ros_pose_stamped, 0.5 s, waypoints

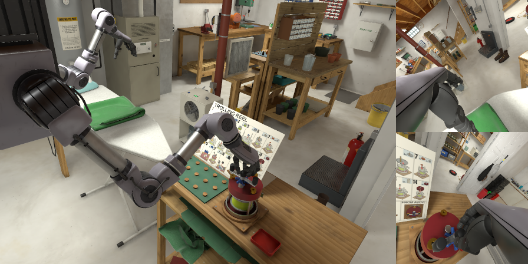R 552 -469 212, 1 1 -100, 68 -74 0, 18, tips 14 31 124, 22 63 125, 5 64 125, -11 40 63, -27 38 55. L 593 425 416, 0 0 -100, -100 0 0, 96, tips 15 12 123, 26 -105 124, 5 -106 125, -16 -106 122, -40 -102 103. Base. Camera -107 -871 805, 61 61 -51, 73 -68 7
right_pose: {position: {x: 0.5516, y: -0.4692, z: 0.2117}, orientation: {x: -0.932, y: -0.363, z: -0.004, w: 0.003}}
right_gripper: {position: 0.0176}
right_thumb: {thumb_x: 0.0145, thumb_y: 0.0306, thumb_z: 0.1242}
right_index: {index_x: 0.0218, index_y: 0.0626, index_z: 0.1251}
right_middle: {middle_x: 0.0050, middle_y: 0.0638, middle_z: 0.1255}
right_ring: {ring_x: -0.0114, ring_y: 0.0403, ring_z: 0.0625}
right_little: {little_x: -0.0271, little_y: 0.0375, little_z: 0.0552}
left_pose: {position: {x: 0.5927, y: 0.4249, z: 0.4159}, orientation: {x: -0.707, y: 0.707, z: 0.000, w: 0.001}}
left_gripper: {position: 0.0960}
left_thumb: {thumb_x: 0.0150, thumb_y: 0.0120, thumb_z: 0.1231}
left_index: {index_x: 0.0259, index_y: -0.1054, index_z: 0.1244}
left_middle: {middle_x: 0.0050, middle_y: -0.1062, middle_z: 0.1253}
left_ring: {ring_x: -0.0161, ring_y: -0.1064, ring_z: 0.1217}
left_little: {little_x: -0.0397, little_y: -0.1020, little_z: 0.1032}
base: {forward: 0.0000, left: 0.0000, turn_left: 0.000}

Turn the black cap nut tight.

right_pose: {position: {x: 0.5495, y: -0.4691, z: 0.2117}, orientation: {x: -0.711, y: -0.703, z: 0.002, w: 0.002}}
right_gripper: {position: 0.0208}
right_thumb: {thumb_x: 0.0143, thumb_y: 0.0293, thumb_z: 0.1233}
right_index: {index_x: 0.0219, index_y: 0.0650, index_z: 0.1250}
right_middle: {middle_x: 0.0050, middle_y: 0.0655, middle_z: 0.1245}
right_ring: {ring_x: -0.0113, ring_y: 0.0403, ring_z: 0.0632}
right_little: {little_x: -0.0270, little_y: 0.0375, little_z: 0.0562}
left_pose: {position: {x: 0.5925, y: 0.4246, z: 0.4154}, orientation: {x: -0.707, y: 0.707, z: 0.000, w: 0.000}}
left_thumb: {thumb_x: 0.0150, thumb_y: 0.0119, thumb_z: 0.1231}
base: {forward: 0.0001, left: -0.0004, turn_left: 0.000}
